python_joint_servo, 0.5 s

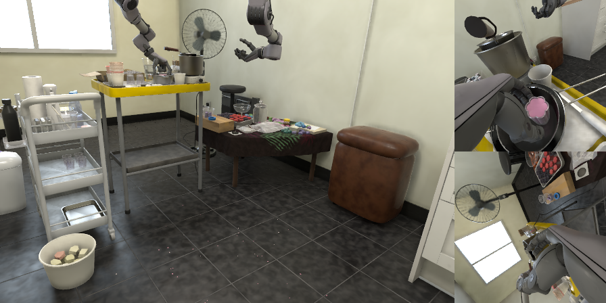R joints 9 -1 67 89 -79 52, 440 1 987, -9 85 51, 43 50 -76, 58, tips 15 11 125, 24 83 126, 5 83 125, -11 40 66, -27 38 60. L joints -9 36 69 85 -61 -70, 289 424 802, -18 -21 -96, -76 65 0, 56, tips 15 -11 125, 24 -82 125, 5 -82 125, -11 -40 66, -27 -38 60. Torso joints 638. Base. Camera -1211 -702 1009, 85 39 -34, 43 -90 4
right.servo_j([0.156, -0.017, 1.170, 1.553, -1.376, 0.908])
right.gripper.move(0.058)
right.move_thumb(0.015, 0.011, 0.125)
right.move_index(0.024, 0.083, 0.126)
right.move_middle(0.005, 0.083, 0.125)
right.move_ring(-0.011, 0.040, 0.066)
right.move_little(-0.027, 0.038, 0.060)
left.servo_j([-0.153, 0.622, 1.200, 1.477, -1.063, -1.225])
left.gripper.move(0.056)
left.move_thumb(0.015, -0.011, 0.125)
left.move_index(0.024, -0.082, 0.125)
left.move_middle(0.005, -0.082, 0.125)
left.move_ring(-0.011, -0.040, 0.066)
left.move_little(-0.027, -0.038, 0.060)
torso.move(0.638)
base.move(0.000, 0.000, 0.000)

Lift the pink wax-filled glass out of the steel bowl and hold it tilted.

right.move_thumb(0.015, 0.010, 0.125)
right.move_ring(-0.011, 0.040, 0.067)
left.servo_j([-0.174, 0.622, 1.229, 1.488, -1.072, -1.202])
left.move_thumb(0.015, -0.010, 0.124)
left.move_index(0.024, -0.082, 0.126)
left.move_little(-0.027, -0.037, 0.060)
